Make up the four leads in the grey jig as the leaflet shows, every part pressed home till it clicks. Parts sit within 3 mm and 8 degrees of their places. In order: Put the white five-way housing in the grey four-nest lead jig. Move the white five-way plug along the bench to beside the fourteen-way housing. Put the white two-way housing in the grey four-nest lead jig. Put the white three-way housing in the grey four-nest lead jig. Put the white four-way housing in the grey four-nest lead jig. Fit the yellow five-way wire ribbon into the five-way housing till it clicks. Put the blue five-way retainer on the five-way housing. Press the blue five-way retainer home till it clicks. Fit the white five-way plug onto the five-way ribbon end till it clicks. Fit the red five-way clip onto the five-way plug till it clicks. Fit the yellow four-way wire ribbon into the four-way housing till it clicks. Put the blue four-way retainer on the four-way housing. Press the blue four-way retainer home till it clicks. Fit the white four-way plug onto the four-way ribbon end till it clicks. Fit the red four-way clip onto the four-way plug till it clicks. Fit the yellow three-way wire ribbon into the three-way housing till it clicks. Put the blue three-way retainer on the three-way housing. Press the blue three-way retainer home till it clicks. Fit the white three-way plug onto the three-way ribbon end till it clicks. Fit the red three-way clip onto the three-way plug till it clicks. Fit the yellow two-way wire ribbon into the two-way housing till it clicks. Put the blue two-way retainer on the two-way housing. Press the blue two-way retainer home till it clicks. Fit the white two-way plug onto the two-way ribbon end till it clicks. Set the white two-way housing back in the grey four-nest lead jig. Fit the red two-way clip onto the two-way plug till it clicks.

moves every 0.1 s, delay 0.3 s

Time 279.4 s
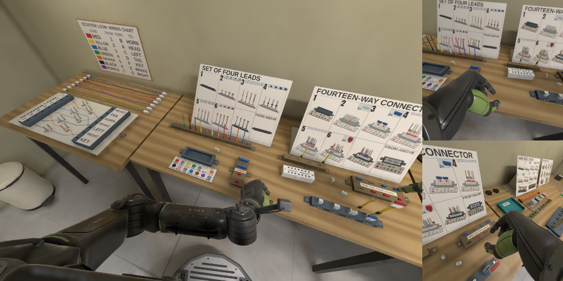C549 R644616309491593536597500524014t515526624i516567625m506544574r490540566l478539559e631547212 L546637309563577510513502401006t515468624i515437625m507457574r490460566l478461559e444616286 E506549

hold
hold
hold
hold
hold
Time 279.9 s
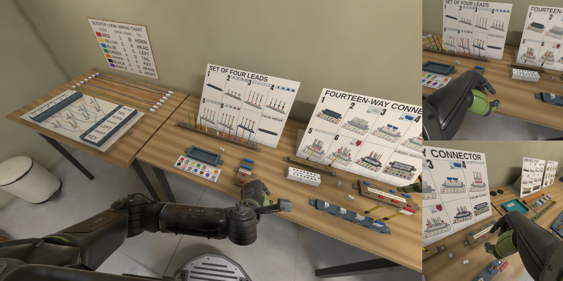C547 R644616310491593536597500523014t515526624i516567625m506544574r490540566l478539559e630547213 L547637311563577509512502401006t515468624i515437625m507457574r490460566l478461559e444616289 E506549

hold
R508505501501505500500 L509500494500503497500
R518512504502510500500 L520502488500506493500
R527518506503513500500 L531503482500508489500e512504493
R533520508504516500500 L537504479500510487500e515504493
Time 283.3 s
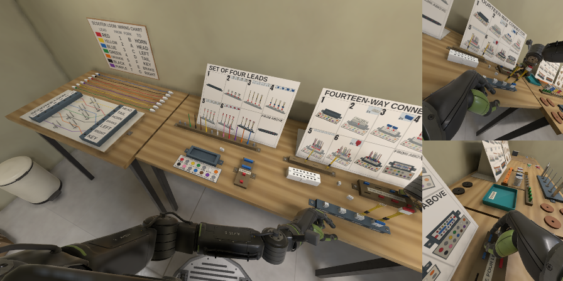C547 R678649318518587545593500463012t516528624i515565625m506544574r490540566l478539559e631564245 L590642287589538475473500404006t515468624i515437625m507457574r490460566l478461559e465620277 E506549

Rt499502499i500498499
Rt500506498i501495498m500500498r500500498l501500498
Rm500500497r500500497
Rl501500497
Ri500495499m500500497r500500497
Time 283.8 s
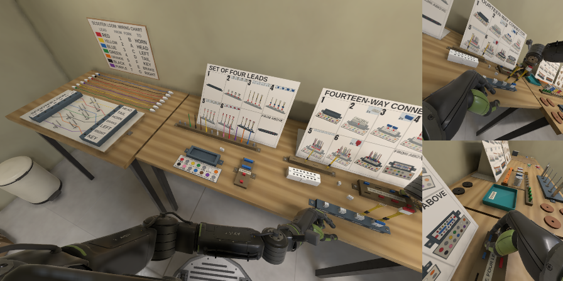C547 R678649318518587545593500463008t516530625i515562625m506544574r490540566l478539559e631564245 L591642287589538475473500404006t515468624i515437625m507457574r490460566l478461559e465620277 E506549

R499499499t499505499i500496499m500500497r499500497l500500498
Rt499504499m500500497l500501498
Rr500501498l500501499
Rr500501499
Re499507496
Rt499505499
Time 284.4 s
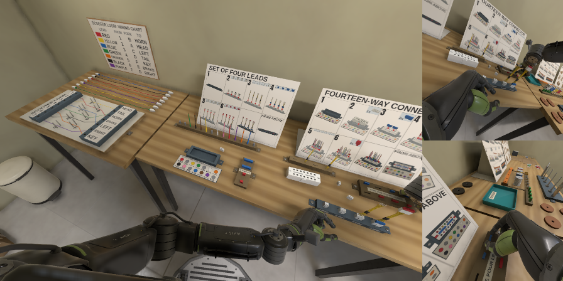C547 R678649318518587545593500463007t516531624i515562625m506544568r490541561l479540555e631564245 L590642287589538475473500404006t515468624i515437625m507457574r490460566l478461559e465620277 E506549

R499499499t500504499e499510495
Rt499504499e499512495
Re498512494
hold
R499499500e498509497
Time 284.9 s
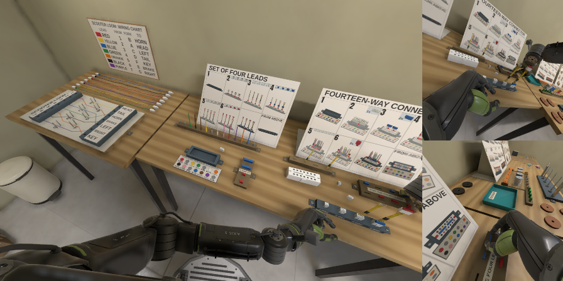C547 R678649318518587545593500463007t516531624i515562625m506544568r490541560l479540555e630567243 L590642287589538475473500404006t515468624i515437625m507457574r490460566l478461559e465620277 E506549

R498499501e497514495 L499499499
Re497513495
R498499500500499500500e496515494
Re496514495
Re495516495
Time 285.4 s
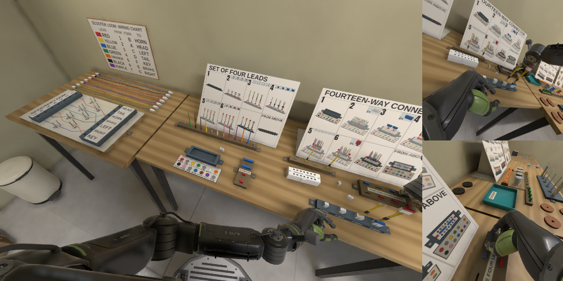C547 R678649318518587545593500463007t516531624i515562625m506544568r490541560l479540555e629573239 L590641287589538475473500404006t515468624i515437625m507457574r490460566l478461559e465620277 E506549

R498499501e494518496
Rt500505499i501495499e493519496
Ri501494499m500500499l500500499e492520496
Rr500501499e490521497
R498499501500500500500e489522499
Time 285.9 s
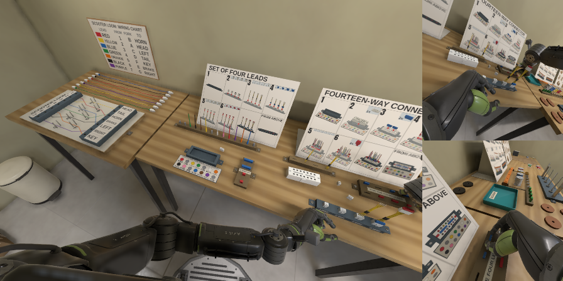C547 R678649318518588545593500463007t516531624i515563625m506544568r490541560l479540555e626581236 L590642287589538475473500404006t515468624i515437625m507457574r490460566l478461559e465620277 E506549

Re487524499
R497500501e485526500
Re484525501
Re482525504
Re481525506
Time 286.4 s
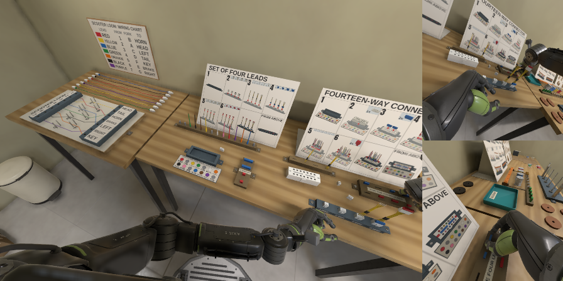C547 R678649318518588545593500463007t516532624i516563626m506544567r490542559l478540554e622591235 L590642287589538475473500404006t515468624i515437625m507457574r490460566l478461559e465620277 E506549

Re480524508
R497500502500499500500e479522510
Re478521513
Re477520515
R497498502e480515514
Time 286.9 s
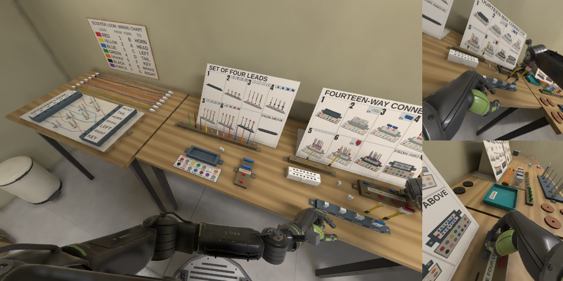C547 R679648318518588545593500463006t516532624i516563626m506544567r490542559l478540554e611606237 L590641287589538475473500404006t515468624i515437625m507457574r490460566l478461559e465620277 E506549

R497492502e490507509
R496484500
R494475492i501493498m500500499l500501500
R491471481501500500500t500502499i500498499
R484474469t500502500i500499500
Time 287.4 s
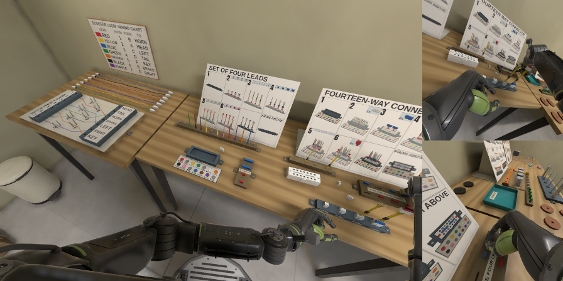C547 R678647318518588544593500463003t516534624i516560625m506544567r490542559l478540554e603612242 L591642287589538475473500404006t515468624i515437625m507457574r490460566l478461559e465620277 E506549

R477481461t499500502i499501502m500500508r500498507l501498506
R471490459500499501500t499500502
R467498461t499502501i500498501e480508459
R462503465500500501500t500505500i501495500m500500502e476508461
R467504475t500506500i501494500
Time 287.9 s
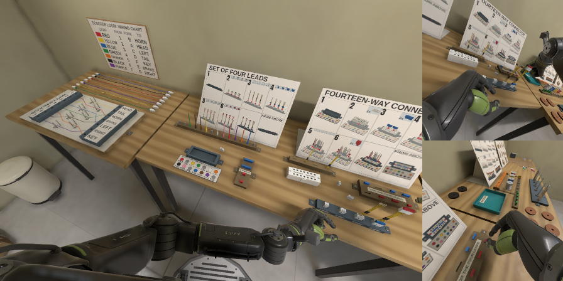C547 R670635303518587545593500463000t515536624i516557625m506543571r490540563l479539557e601614229 L591641287589538475473500404006t515468624i515437625m507457574r490460566l478461559e465620277 E506549

R483503489t500502499i500497499
Rt501507498i501492498m500500498r500500498l500501498
R499500501t500508497i501492497m500500497r500500497l500500497
Rt501507498i501496498m500500497r500500497
Rm500500497r500500497l500500498
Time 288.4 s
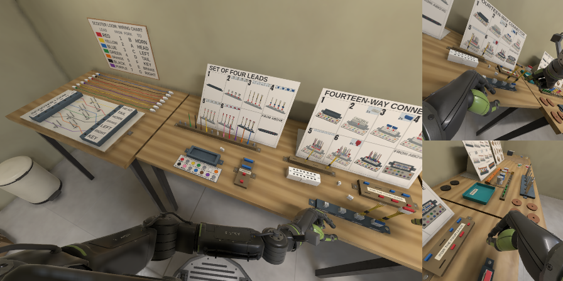C547 R657637290517588545593501463000t515540625i516552626m506544574r490540566l479539560e591618213 L591641287589538475473500404006t515468624i515437625m507457574r490460566l478461559e466620278 E506549

R501498502t501505499i501496499
R508499511t501498500i500502500m500499500r500501500l500501500
R517501522t500489500i499510500m500500503r500500502l500500502
R524501532t500485500i498517501m500500504l501499503
R528499538500500499500i499513500m500500502r500500502
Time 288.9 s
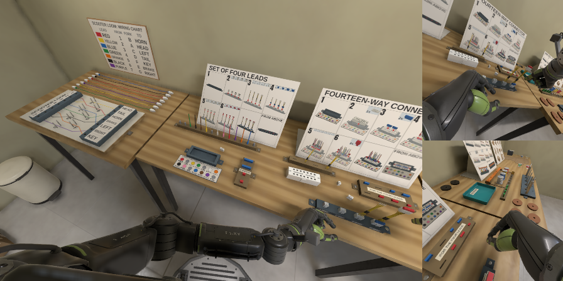C547 R658637291517588545593501463000t515541624i517553626m506544570r490540562l479539556e591618213 L591641287589538475473500404006t515468624i515437625m507457574r490460566l478461559e466620277 E506549

R528497541i499506500m500500502r500500502l500500502e523487541
R526498538m500500501
R523503531
R517510523500500499500
R508513512
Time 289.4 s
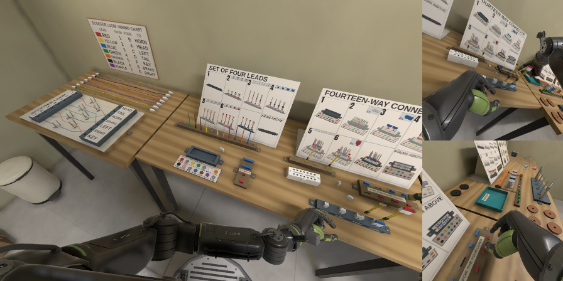C547 R672637310517588545593501463014t515527624i515567626m506543574r490540565l479539559e601615231 L591642287589538475473500404006t515468624i515437625m507457574r490460566l478461559e465620277 E506549

R501513503
R498507499
R498501498
hold
hold
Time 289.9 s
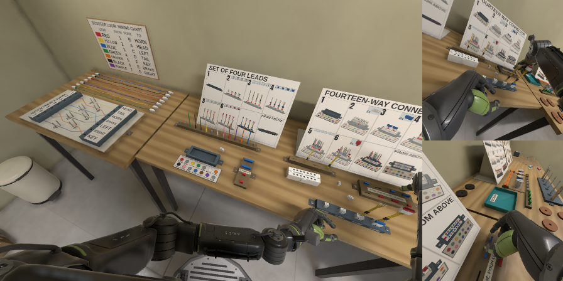C549 R679644316517588545593500463014t515526624i515568626m506543574r490540566l478539560e604612240 L591642284589538475473500404006t515468624i515437625m507457574r490460566l478461559e466620275 E506549

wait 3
R501502497500501500500
R503507495
R502510496
R500510498
hold
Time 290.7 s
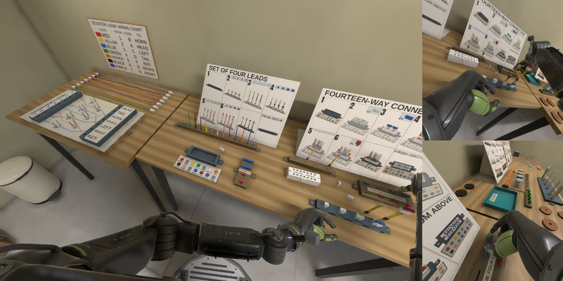C547 R678645318518588545593500463014t515526624i515568626m506543574r490540566l478539560e603612242 L591642287589538475473500404006t515468624i515437625m507457574r490460566l478461559e465620277 E506549

R498500499500501499500
hold
R499499499499500500500
hold
hold
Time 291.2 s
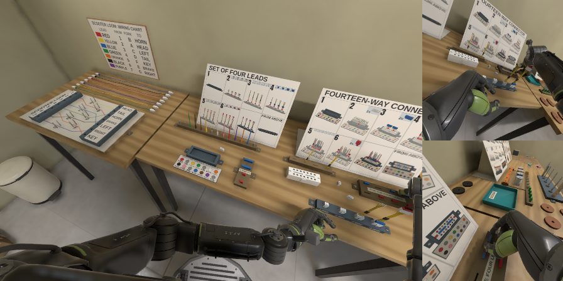C547 R679649317518588545592500462014t515526624i515568626m506543574r490540566l478539560e602613242 L591642287589538475473500404006t515468624i515437625m507457574r490460566l478461559e465620277 E506549

Rt499505500i500493500
hold
Rt499505500i500497499
Rt499505500
Rt499502499i501491498
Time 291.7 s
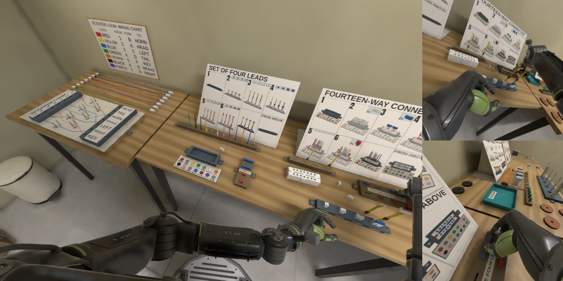C547 R679649317518588544592500462010t516529625i515566627m506543574r490540566l478539560e603613242 L591642287589538475473500404006t515468624i515437625m507457574r490460566l478461559e466620277 E506549

Rt500506498i502487498m500500497r500500498l500500498
Rt500506498r500500497l501500497
Ri501491498m500500497
Rm500500497r500500497l501501497
Rm500500497r500500497
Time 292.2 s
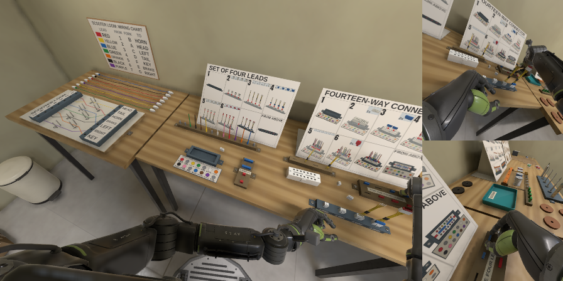C547 R679649317518588544592500462007t516530624i516561626m506543573r490540565l478539559e603613242 L591642287589538475473500404006t515468624i515437625m507457574r490460566l478461559e466620277 E506549

Rm500500497l500500498
Rm500500497r500501497l500500498
R498493500
R498485499t500506499i501493498m500500497l500501498
R496476492i501494498r499501499e506497489
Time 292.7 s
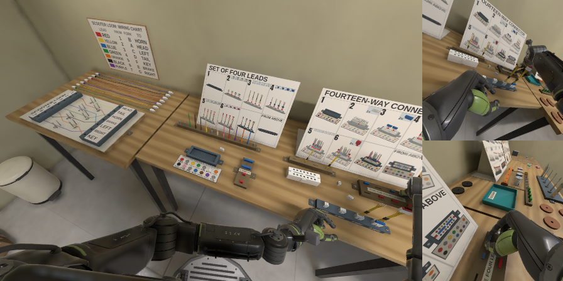C547 R679649317518588544592500462007t516530624i515561626m506544568r490540560l479540555e603613242 L591642287589538475473500404006t515468624i515437625m507457574r490460566l478461559e466620277 E506549

R493471482501500500500t500502499i501497499m500501499r499501500l500501500
R486473470
R479479461t499501501i499501502m500500509r500499508l500498507
R472489459500499501500t499500502i499501502
R468496460t500501501i500498501
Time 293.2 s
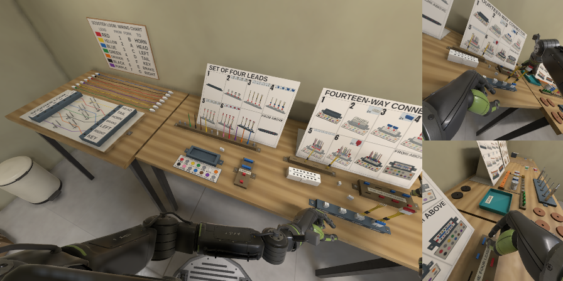C549 R678638309519588544592500462000t516537623i517553624m507544565r490542558l478541553e605612235 L591641284589538475473500404006t515468624i515437625m507457574r490460566l478461559e466620275 E506549

R463503464t500504500i501496499e475509460
R463506470501500501500t500505500
R478504484i500498500
R493500495t500502500i500499500
Rt501505498i501494498m500500499r500500499l501501499
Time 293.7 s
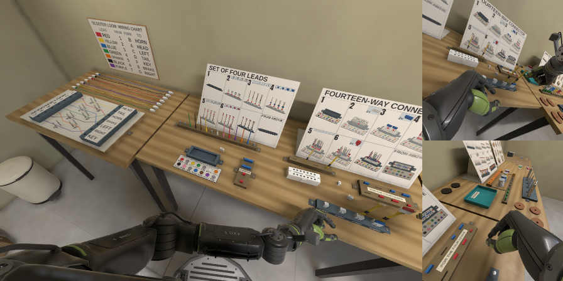C547 R660636291518588545593501462000t515538624i517552625m507544574r490540566l478539560e595617217 L591641287589538475473500404006t515468624i515437625m507457574r490460566l478461559e465620277 E506549

Rt500507498i501492498m500500497r500500497l501500497
R502499505t501505498i501495498r500500498l501500498
R509500514500500499500t500498499i499503500m500499499
R517501525499500498500t500490500i498514501m500499502r500500502l500500502
R525500534498500497500t500486500i498517500m500500503
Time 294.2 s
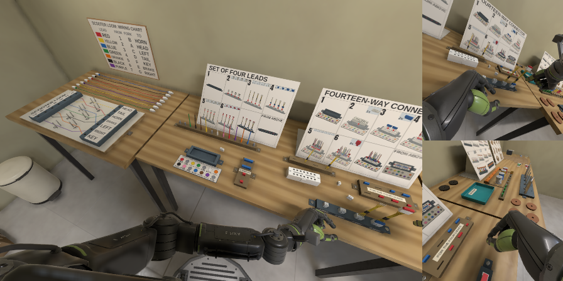C547 R658637289517587545593502462000t515540624i517551625m507544572r490540564l479539558e591618213 L591642287589538475473500404006t515468624i515437625m507457574r490460566l478461559e466620277 E506549

R528500540498500497500i499512500r500500502e523491539
R529498541499500497500t500494500e522488541
R527500538499500496500e517488539
R523505532
R515511522500500498500
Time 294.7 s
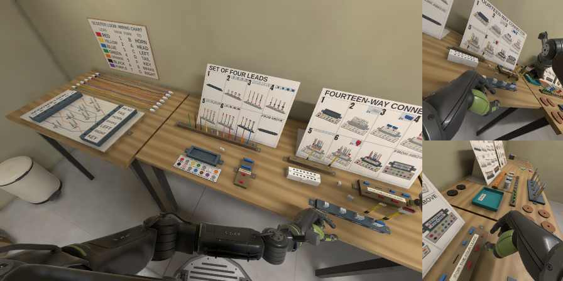C547 R671638308520588543593497463014t515527624i515567626m507544574r490540566l479539560e601615231 L591642287589538475473500404006t515468624i515437625m507457574r490460566l478461559e466620277 E506549

R506514509500500498500
R500512501
R499506498
hold
hold
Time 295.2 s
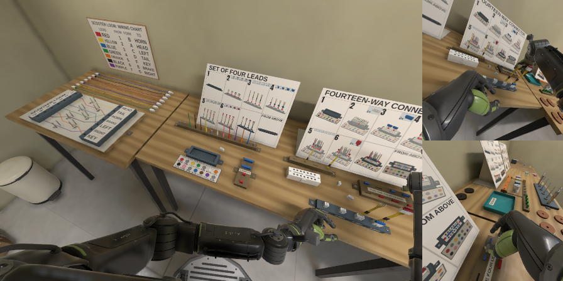C549 R679643315523588542593493463014t515526624i515567626m507544574r490540566l479539560e604612239 L591642284589538475473500404006t515468624i515437625m507457574r490460566l478461559e466620275 E506549

hold
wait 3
R499503498500501500500
R499507497
R499509497500501499500
R500509498
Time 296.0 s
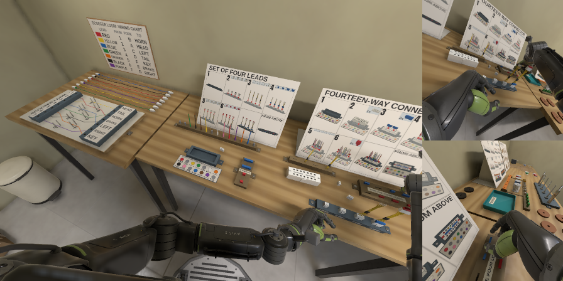C547 R678644318524588542593493463014t515526624i515567626m507544574r490540566l479539560e603612242 L591641287589538475473500404006t515468624i515437625m507457574r490460566l478461559e465620277 E506549

hold
R499501499
hold
hold
Rt499504500i500494500
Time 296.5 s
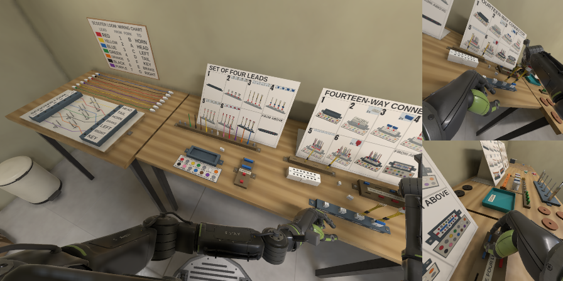C547 R679648317525587542592492462014t516526624i515567626m507544574r490540566l479539560e602613242 L591641287589538475473500404006t515468624i515437625m507457574r490460566l478461559e466620277 E506549

hold
Rt499504500i500494500
Rt499504500i500498499
Rt499504500i500499499
Rt499499500i501497499
Rt499503499i501493499m500500499r500500499l500500499
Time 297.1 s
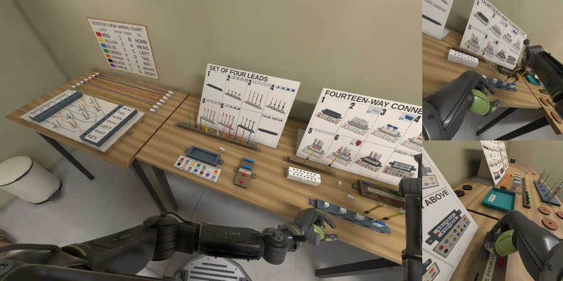C547 R679648317525587542592493462009t516530624i515563626m507544574r490540566l479539560e602613242 L591641287589538475473500404006t515468624i515437625m507457574r490460566l478461559e466620277 E506549

Rt500507497i502489497m500500497r500500497l501500497
Rt499508498
Rm500500497r500500497l501501497
Rm500500497r500500497l501501497
Rt500508498i501492498m500500497
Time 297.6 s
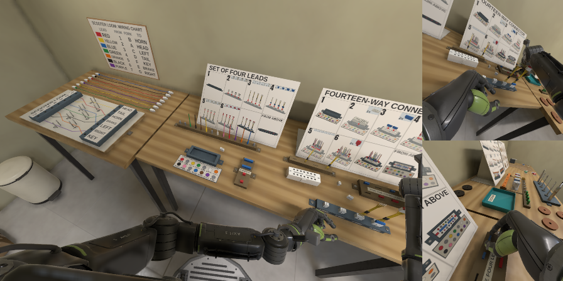C547 R679648317525587542592492461007t516531624i516561625m507544572r490540564l479539558e602613242 L591641287589538475473500404006t515468624i515437625m507457574r490460566l478461559e466620277 E506549

Rt500506498i501493498m500500497r500500497l500500498
hold
R498498500t500507498m500500497r500501498l500501499
R499494500t500508498i501491497m500500497r500501498l500501499
R499491500
R499490499500500500500t500505499i500493498m500501498r500501498l500501499
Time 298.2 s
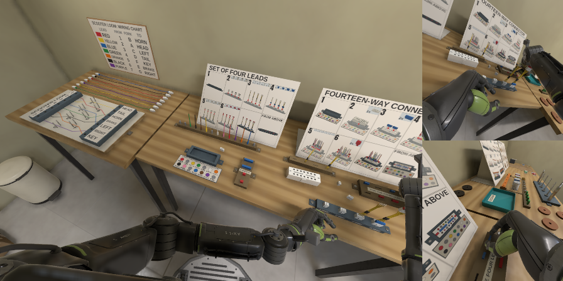C547 R679648317525587542592492461007t516531624i516561625m507544568r490540559l479540554e602613242 L591641287589538475473500404006t515468624i515437625m507457574r490460566l478461559e466620277 E506549

Rt499500500i500499500
Rt500498501i500500501m500500501r500501501
Rm500499503l500499502
Rt500499500i500499500r500500502
Rt500502500i500497500
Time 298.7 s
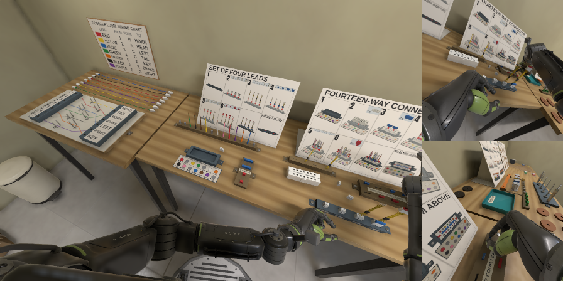C547 R679646317525588542592492462000t516536623i516555624m507545564r490542557l478541552e602613242 L590641287589538475473500404006t515468624i515437625m507457574r490460566l478461559e465620277 E506549

Rt499503501i500498501m499500508r500498507l501499506
Rt499502501i500498501
Rt499503500i500497500
Rt500505500
Ri500498500
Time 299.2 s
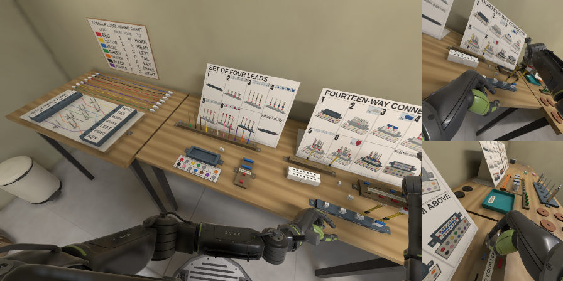C547 R679646317525588542592492462000t516536624i516554625m507544569r490541561l478540555e602613242 L591641287589538475473500404006t515468624i515437625m507457574r490460566l478461559e465620277 E506549

Rt500504500
Rt500501499
Rt500498500i500501500
Rt500492500i499510501
Rt500488500i498515500
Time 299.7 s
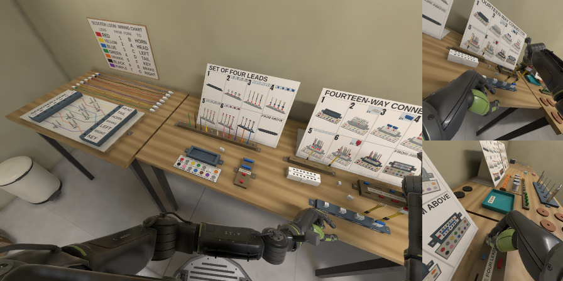C547 R679646317525588542592492462000t515540625i516553626m506544574r490540566l479539559e602613242 L591641287589538475473500404006t515468624i515437625m507457574r490460566l478461559e465620277 E506549

Rt500488500i498517501
Ri499513499
Ri500505499
Rt500499500
Ri500499499
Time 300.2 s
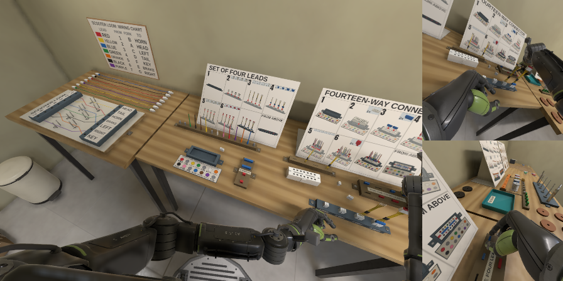C547 R679646317525588542592492462013t515527625i515566627m506544575r490540566l479539559e602613242 L591641287589538475473500404006t515468624i515437625m507457574r490460566l478461559e465620277 E506549

hold
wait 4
R500501499502499503500
R501503499503499507500
R501504499
R500503500
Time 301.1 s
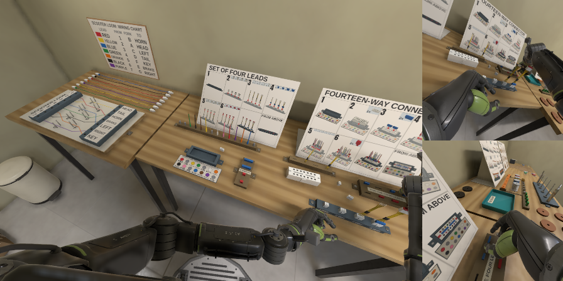C547 R679646317524588542592493462016t515525625i515568625m506544575r490540566l479539559e602613242 L591641287589538475473500404006t515468624i515437625m507457574r490460566l478461559e465620277 E506549

R499502499
R499500499
hold
hold
hold
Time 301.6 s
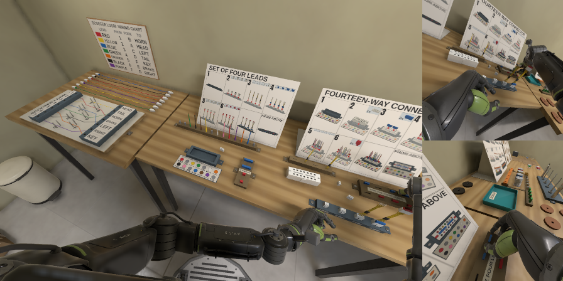C547 R679648317519588544593499462016t515525625i515568625m506544575r490540566l479539559e602613242 L591641287589538475473500404006t515468624i515437625m507457574r490460566l478461559e465620277 E506549

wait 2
Rt500505500i500496500
R498499500
Rt500506500i500496500
Rt499505500i500496500
Rt499505500i500496500
Rt499501500i500499500
Rt499505498i500496498m500499499
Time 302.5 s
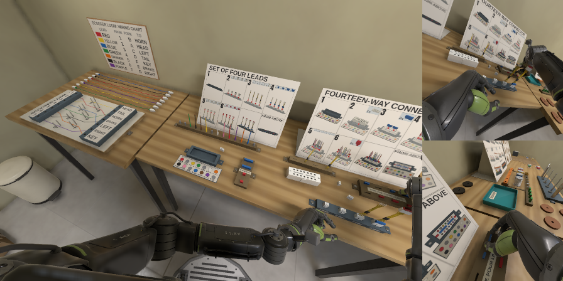C547 R679648317519588544593499462009t516530625i515564625m506544574r490540566l479539559e603613242 L591641287589538475473500404006t515468624i515437625m507457574r490460566l478461559e466620277 E506549

Rt500509497i501491497m500500497r500500497l500500497
Rt500511496i501490497
Rt500507498i501494499m500500497r500500497
R499499499t499504499i500497499m500500497r500500497l500500498
Rm500500497l500500498
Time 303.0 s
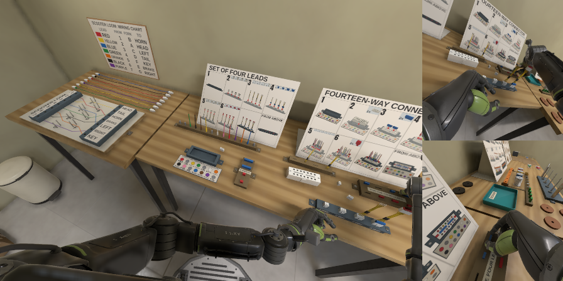C547 R679649317519588544593499462006t516532624i515562625m506544572r490540563l479540557e602613242 L591641287589538475473500404006t515468624i515437625m507457574r490460566l478461559e466620277 E506549

Rm500500497r499501498l500501498
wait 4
R499498499t500506499i501494499m500500499
R499496499t500507498i501493498m500500498r500501499l500500499
R499494500t500506499i501494499m500500498r500501498l500501498
R499493500t500503499i501496499m500500499r500501499l501500499
R499492499m500500501l501500500
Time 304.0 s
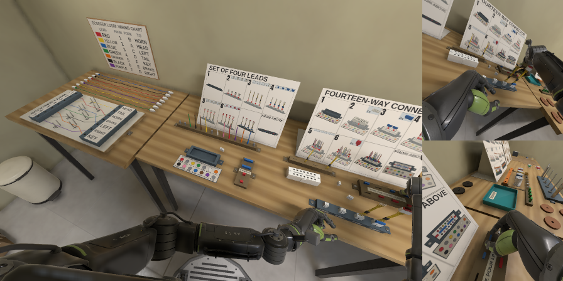C547 R679648317519588544593499462007t516532624i515563625m506544567r490541560l478541554e602613242 L591641287589538475473500404006t515468624i515437625m507457574r490460566l478461559e466620277 E506549

R499492499t500504499i500496499r500500501l501499501
R499494499i500497499
hold
hold
hold
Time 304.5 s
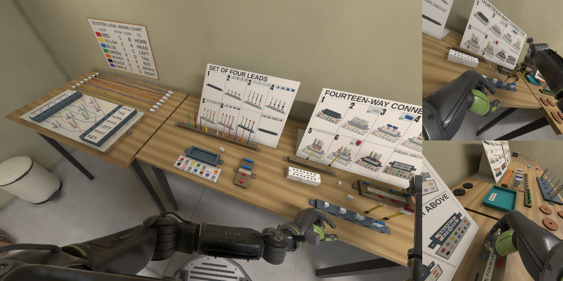C547 R679646317519588544593499462007t515531624i516563625m506544567r490542559l479540554e603612242 L591641287589538475473500404006t515468624i515437625m507457574r490460566l478461559e465620277 E506549

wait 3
R499488497
R499476493
R496470481
R491472469500500501500
R483480462e497504464
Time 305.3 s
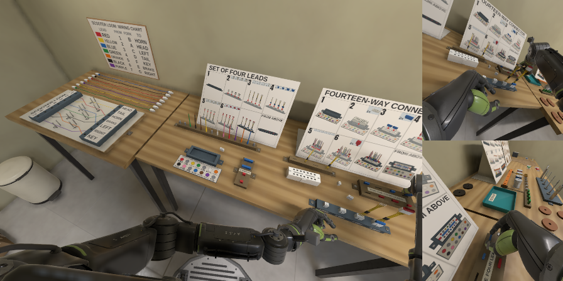C547 R679642317519588544593499462007t515532624i515563625m506544567r490542559l479540554e604612241 L591641287589538475473500404006t515468624i515437625m507457574r490460566l478461559e465620277 E506549

R476489460e490507460
R469498461
R464503465500500501500
R460507470t501505499i500495499
R457508474
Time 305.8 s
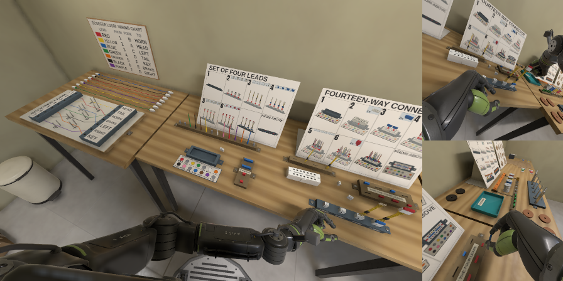C547 R673632301519588544592500462007t515532624i515563625m506544567r490542559l479540554e602614227 L591641287589538475473500404006t515468624i515437625m507457574r490460566l478461559e465620277 E506549

R454508480i501494499e471507474
R452507487499500501500e473506479
R451505495m500500499e474507488
R450503503e476508496
R452500513500500501500e481509508
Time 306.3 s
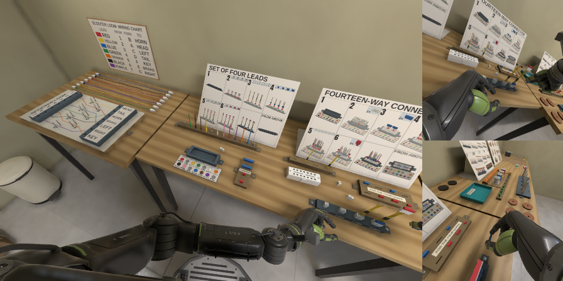C547 R649636285518588544592500462007t516532624i515563625m506544567r490542559l479540554e583620208 L591641287589538475473500404006t515468624i515437625m507457574r490460566l478461559e466620277 E506549

R458498521e487510519
R472501525e495508523
R487506524499500501500i500495499
R498509519t500504499i500496499m500500501
R502509513500499501500
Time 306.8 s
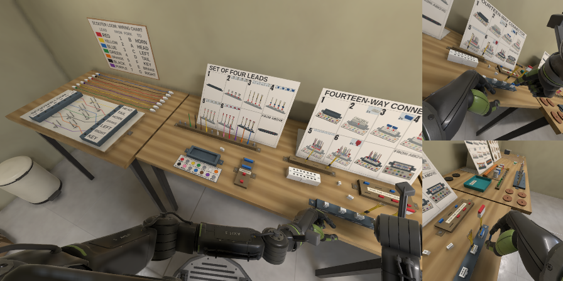C547 R626636289518588544592501461007t516532624i516563625m506544566r490542559l479540554e575624210 L591641287589538475473501404006t515468624i515437625m507457574r490460566l478461559e466620278 E506549

R502505506m500500502r500500501
Rl500500501
hold
hold
R499499500
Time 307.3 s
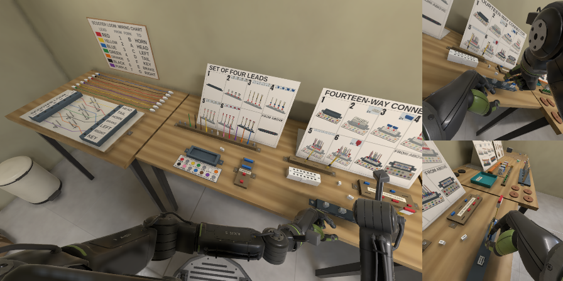C547 R624641298516589543592502462007t516532624i515563626m506544567r490542560l479540554e575626218 L591641287589538475473500404006t515468624i515437625m507457574r490460566l478461559e466620277 E506549

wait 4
R499499500
R499500500
hold
hold
hold
R499500500499501498500
R499501500499501496500
R499501499499501496500
